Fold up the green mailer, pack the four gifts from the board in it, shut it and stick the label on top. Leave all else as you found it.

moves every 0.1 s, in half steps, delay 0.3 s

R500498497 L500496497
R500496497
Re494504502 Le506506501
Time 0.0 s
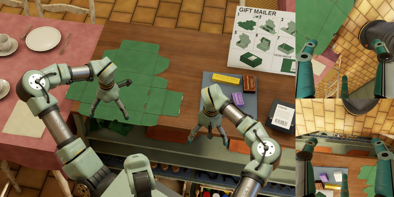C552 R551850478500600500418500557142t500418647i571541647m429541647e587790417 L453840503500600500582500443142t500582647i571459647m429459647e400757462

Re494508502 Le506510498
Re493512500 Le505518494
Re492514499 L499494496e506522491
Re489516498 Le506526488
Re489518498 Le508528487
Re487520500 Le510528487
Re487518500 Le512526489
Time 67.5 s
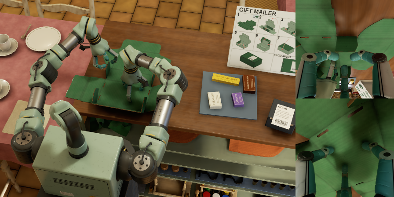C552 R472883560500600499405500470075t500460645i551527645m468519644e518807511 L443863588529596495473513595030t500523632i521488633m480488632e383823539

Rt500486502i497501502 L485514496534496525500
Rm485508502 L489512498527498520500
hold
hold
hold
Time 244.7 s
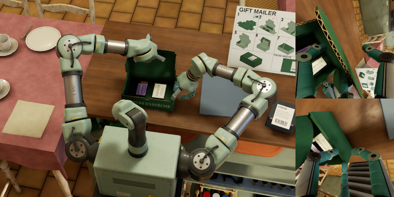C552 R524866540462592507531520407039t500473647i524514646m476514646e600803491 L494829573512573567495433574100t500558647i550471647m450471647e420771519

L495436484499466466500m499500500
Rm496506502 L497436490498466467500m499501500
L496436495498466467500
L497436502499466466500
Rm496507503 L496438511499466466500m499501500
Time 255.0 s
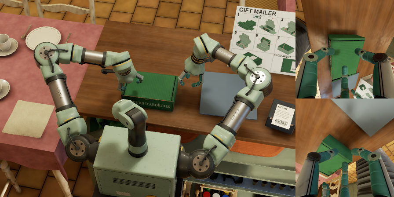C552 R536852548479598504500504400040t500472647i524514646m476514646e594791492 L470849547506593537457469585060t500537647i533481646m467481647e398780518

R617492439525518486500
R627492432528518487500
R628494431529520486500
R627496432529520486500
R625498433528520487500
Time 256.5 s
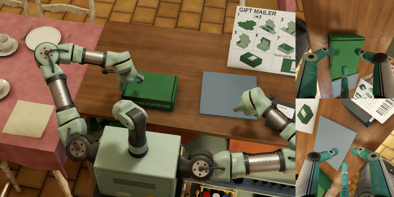C552 R601856509512584552475554420040t500472647i524514646m476514646e630819420 L471849547506593537457469585060t500537647i533481646m467481647e398781519

R596530408525518486500e430636370
R582548433526514485500e421624389
R565564463528512484500e421614415
R536554488522506489500
R516530498
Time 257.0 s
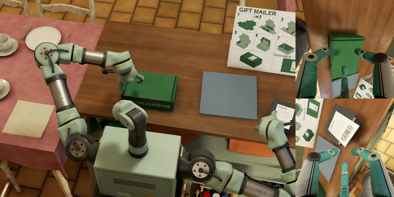C552 R621862491526572564472569433040t500472647i524514646m476514646e619849391 L471849547506593537457469585060t500537647i533481646m467481647e398781519

hold
hold
hold
hold
hold
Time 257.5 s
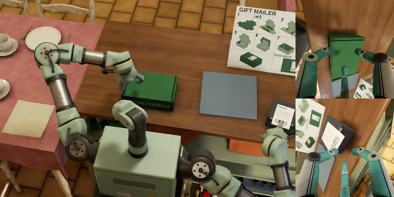C552 R627869490531565570474576441040t500472647i524514646m476514646e611860385 L471849547506593537457469585060t500537647i533481646m467481647e398781519

hold
R497496500
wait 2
R508500514
R518502527
R524504539
R524502542
R520500543
R516496538502500499500e527466530
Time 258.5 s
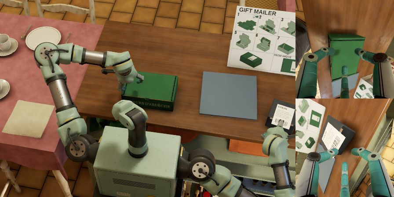C552 R628869492531565570474576441040t500472647i524514646m476514646e612859386 L470849547506593537457469585060t500537647i533481646m467481647e398781519

R509494526e522470519
R504496512
hold
hold
hold
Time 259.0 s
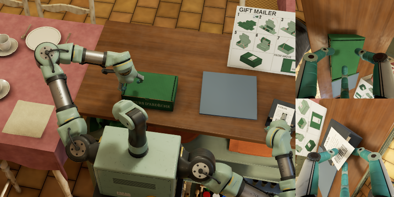C552 R632870500531564570474576441040t500472647i524514646m476514646e618854392 L471849547506593537457469585060t500537647i533481646m467481647e398781519

hold
Rt500505500i496498500m504498500 Lt500492500i493504500m508504500
Lt500488500i490506500m511506500
Rt500505500i496498500m504498500 Lt500488500i490506500m511506500
Rt500505500i496497500m504498500 Lt500492500i490506500m510506500
Rt500499500i496497500m504498500 Lt500493498i491505497m509505497
Rt500499500i496497500m504498500 Lt500497500i498501500m503502500
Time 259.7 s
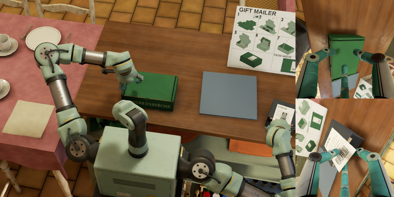C552 R633870501531564570474577441034t500476647i522513646m478513646e618853393 L471849547506593537457469585047t500531647i528484647m473484647e398781519

Ri496498500m504497500 Lt500495498i494503497m507504497
Ri496498500m504497500 Lt500487494i484509492m516509491
Ri496498500m504497500 Lt500498500i498501500m502502499
Ri496498500m504498500 Lt500495498i493504497m507504497
Ri496497500m504498500 Lt500507504i509495505m490494506
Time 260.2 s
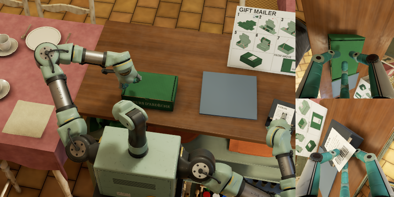C552 R633870501531564570474577441024t500476647i515509647m484509646e618853393 L471849547506593537457469585020t500519645i516491644m486491645e398781519

Ri496497500m504498500 Lt500506503
Ri495497500m504497500
Ri495498500m504497500
Ri495497500m504497500
Ri496498500m505498500
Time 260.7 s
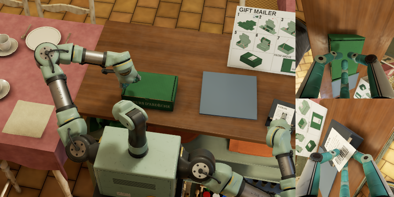C552 R633870501531564570474577441016t500476647i510506647m489506647e618853393 L471849547506593537457469585018t500518646i515492645m486492645e398781519

Rt500506498i494496496m506497496
Rt500507498i493496495m507497495
Rt500508498i492496495m508497495
hold
Rt500505498m507498497
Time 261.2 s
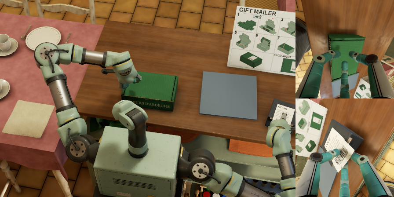C552 R633870501531564570474577441007t500478646i506501647m493502646e618853393 L471849547506593537457469585025t500521647i518490646m483490647e398781519

hold
R497486500 L497498510496506501500
R500466503 L500498530489520506500
R500442507i492498496 L500498550484532509500
R504426512m508498496 L501500562480540513500
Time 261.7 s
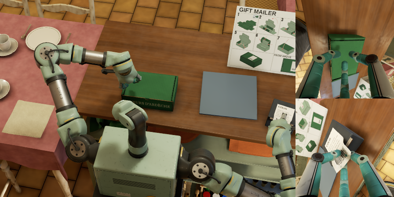C552 R633870501531564570474577442005t500481646i505500646m494501646e618853393 L471849547506593537457469585025t500521647i518490646m483490647e398781519

R508410524t500502499i490493494m509494494e529454541 L499500566478542511500
R511396532t500503499i489491493m511491493 L498498564478542511500
R512390536t500503499i488492492m512493493 L497496562478542511500
R514390539t500504499i487494492m513495493 L501498562480542513500
R497404545i486495491m514495492 L504500565480542513500
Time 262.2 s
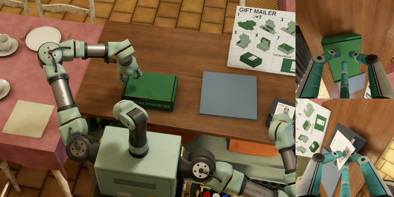C552 R634861503531565570474576441004t500485644i505504647m493504647e622847396 L471850556506597525477477595025t500521647i518490646m483490647e400783521

R459428556500498500500t500505498i485494491m515495492 L504500565480542513500
R417454563500496500500t500506498i483494490m516494491 L503498553483536510500
R388476567500494500500t500507497i482493489m517494490 L498498531
R373488568500492500500t500508497i481492488m518493489
R368494567500492500500t500509496i480492487m519492488
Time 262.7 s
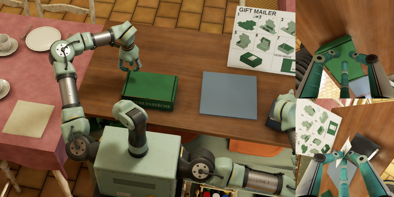C552 R633839514530564570474577441000t500487644i505499646m494500646e629828411 L472850571502600506510494599025t500521647i518490646m483490647e414785526

R366496568500492500500t500509495i479491485m520492486e494394605
R367498570500492500500t500510494i477490484m522491485e480392620
R370496570t500511494i476490483m523491484e469394628
R369498569500494500500t500512494i476489482m523490483e458406634
R368496567501492502500i475489481m524490482e448418634
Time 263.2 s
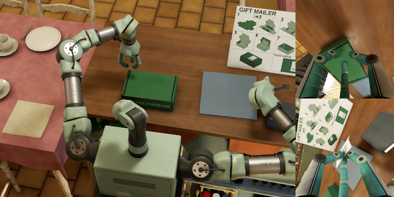C552 R607838528527564571477576440000t500488644i505499647m495500646e629808431 L472850573500600503517497598025t500521647i518490646m483490647e417785527

R365498564501492502500t500513493i474488480m525489481
R362498556501492502500t500514492i473488479m526489480
R359500546500492500500i472488478m527488479
R355502534500492500500t500515491i471487477m528488478e411452622
R354504522500492500500t500516491i471487476m528487477e404456615
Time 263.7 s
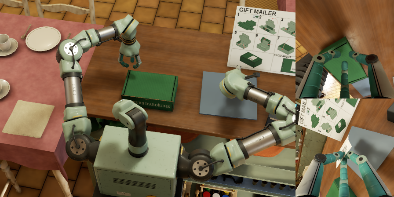C552 R583838542524565572480576439000t500488644i505499647m495499646e621793452 L472850573500600503517497598025t500521647i518490646m483490647e417785527

R351506512502492499500t500517490i470486475m529487476e399460609
R351506505500492500500i469486474m530487475e390466603
R352508499501492502500t500518489i468485472m531486474
R352508499501492502500i468485471m532486472
R353510498500492500500t500519488i467485470m532485472
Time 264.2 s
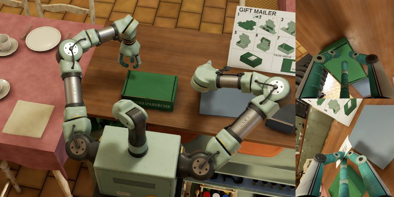C552 R551839550520564574483577438000t500488644i504499647m495499646e599781481 L472850573500600503517497598025t500521647i518490646m483490647e417785527

R352510499500492500500
R353508498500492500500
R353508498500492500500e364496555
R368518497
R393538498501494502500
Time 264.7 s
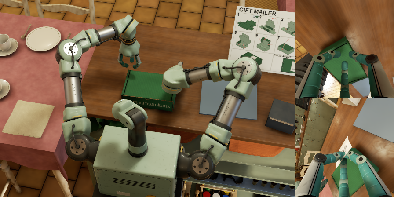C552 R520841550516564575487577437000t500489644i504499646m495499646e572777498 L472850573501600503517497598025t500521647i518490646m483490647e417785527

R430544497
R466532498 L503498498
hold
hold
L502496496
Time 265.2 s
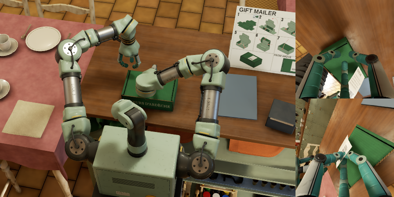C552 R497847550513564575489577437000t500489644i504499646m495499646e552780506 L471850573501600503517497598025t500521647i518490646m483490647e417785527

hold
hold
hold
R503498498
R506498498
